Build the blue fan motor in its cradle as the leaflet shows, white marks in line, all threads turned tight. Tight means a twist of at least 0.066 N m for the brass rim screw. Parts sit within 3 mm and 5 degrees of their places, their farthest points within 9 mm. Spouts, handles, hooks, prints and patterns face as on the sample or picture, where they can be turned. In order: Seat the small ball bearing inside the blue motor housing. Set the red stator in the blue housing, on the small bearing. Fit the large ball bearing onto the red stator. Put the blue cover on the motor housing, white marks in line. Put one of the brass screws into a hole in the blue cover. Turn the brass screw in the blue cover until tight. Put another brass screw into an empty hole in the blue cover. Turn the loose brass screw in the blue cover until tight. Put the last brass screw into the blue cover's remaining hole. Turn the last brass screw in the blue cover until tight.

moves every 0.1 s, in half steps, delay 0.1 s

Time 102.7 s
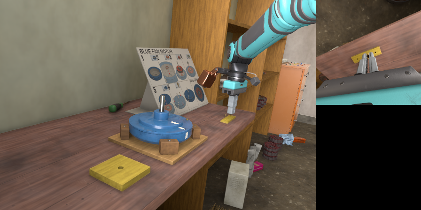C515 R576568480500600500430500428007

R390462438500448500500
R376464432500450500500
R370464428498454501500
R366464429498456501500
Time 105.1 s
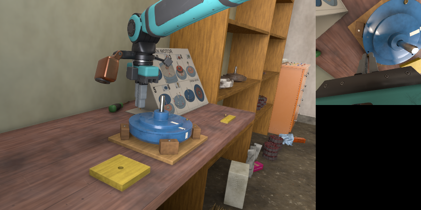C515 R487555434499600500560500420007

hold
R501498498
R501502498
R502506497
R502510497
R502512497
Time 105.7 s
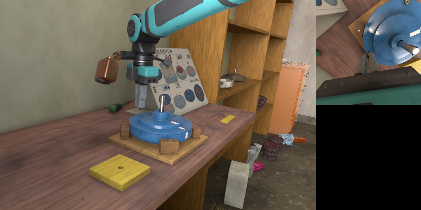C515 R487555434500600500560500420007

R501512498
R501514498
R500514497
R500514497
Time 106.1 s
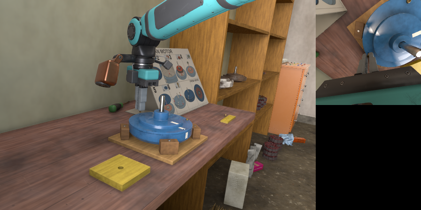C515 R488558434500600500560500420007

R500512497
R501512498
hold
hold
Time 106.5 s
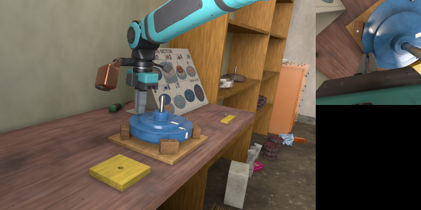C515 R488560434500600500560500420007

hold
R500502497500530500500
R500502497500562500500
R501502498500598500500
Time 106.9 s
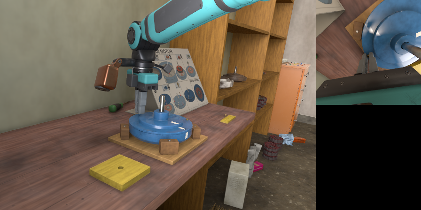C515 R488560434499600500555500416007

R501502498500618500500
R501502498500630500500
R500502498500636500500
R500502498500638500500
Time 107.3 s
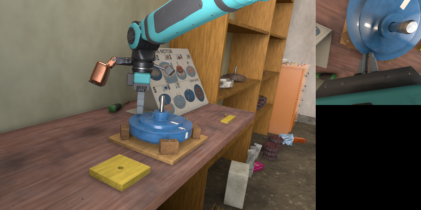C515 R488560434500600500497500400007

R502502498500638500500
R501502498500638500500
R501502497500636500500
R500502497500628500500
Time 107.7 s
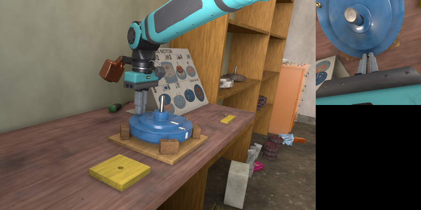C515 R488560434499600500431499427007

R500502497500614500500
R501502498500580500500
hold
hold
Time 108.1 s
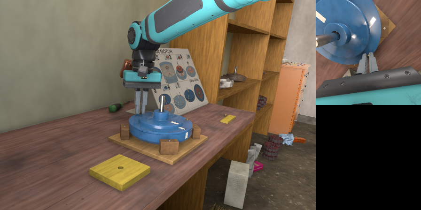C515 R488560434499600500403499475007

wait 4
R500504498
hold
R501504496
R498502498
hold
R500502500
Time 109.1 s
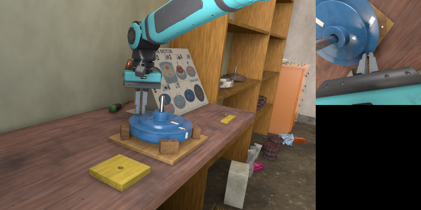C515 R488560434499600500402499480007

R504502501
R504504499
R505502495
hold
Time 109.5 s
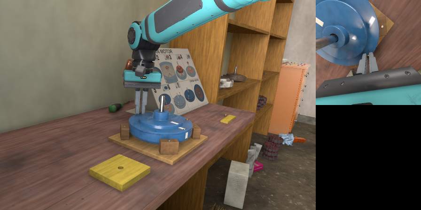C515 R488560434499600500402499480007

R501502494
R499504494
R497502493
hold
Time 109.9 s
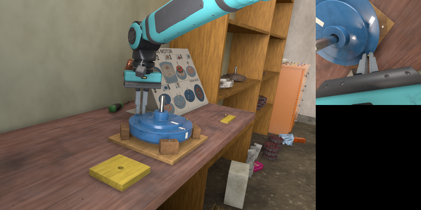C515 R488560434499600500402499480007

R497502493
R497504495
R496504499
R498502500
hold
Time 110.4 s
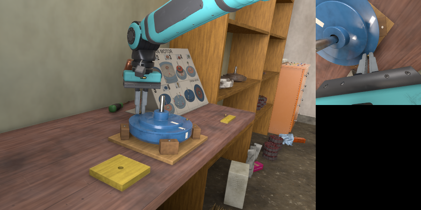C515 R488560434500600500402500480007

R498502500
R500502500
R502504500
R504502499
R507502497
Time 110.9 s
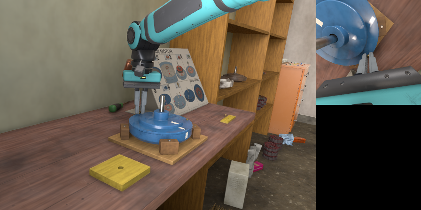C515 R487560434499600500402499480007

hold
R505504495
hold
R501502494
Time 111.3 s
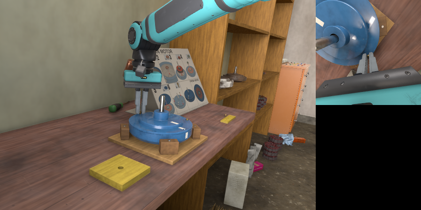C515 R488560434499600500402499480007

R500502492
hold
R499504494
R497502493
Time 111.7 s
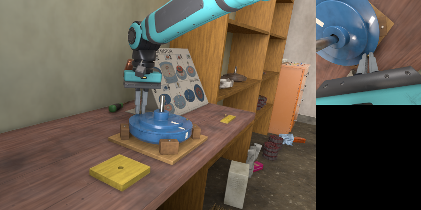C515 R488560434499600500402499480007

R499502496
R498504498
R500502500
R500502498
